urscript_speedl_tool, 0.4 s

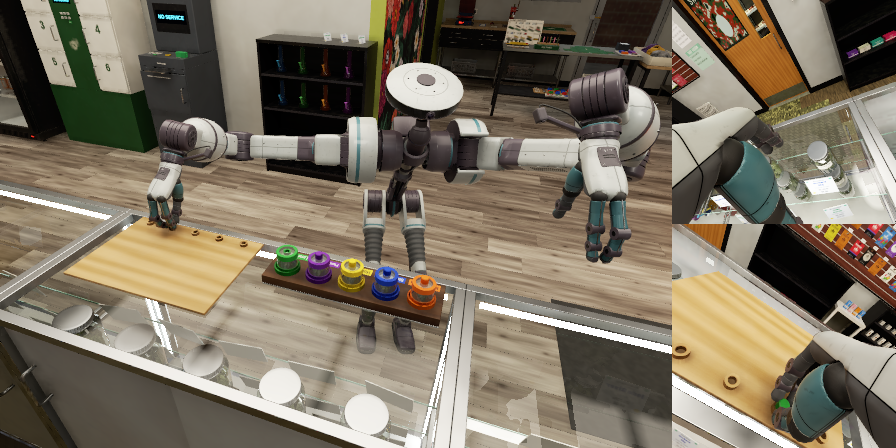R -475 643 1002, -2 100 -3, -33 -4 -94, 8, tips 21 42 153, 34 69 155, 9 71 154. L 467 414 634, 0 100 0, -1 0 100, 119, tips 21 14 152, 30 -130 154, 6 -130 154. Base. Camera 678, 1 54 84, 100 -2 0

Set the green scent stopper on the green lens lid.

speedl(in_tool([0.048, 0.012, -0.056, 0.00, 0.00, 0.00]), a=5) # right
rq_move(255) # right
set_thumb([0.000, 0.000, 0.000]) # right
set_index([0.000, -0.004, 0.000]) # right
set_middle([0.001, -0.006, -0.001]) # right
speedl(in_tool([0.000, 0.000, 0.000, 0.00, 0.00, 0.00]), a=5) # left
rq_move(0) # left
set_thumb([0.000, 0.000, 0.000]) # left
set_index([0.000, 0.000, 0.000]) # left
set_middle([0.000, 0.000, 0.000]) # left
set_base([0.000, 0.000, 0.000])
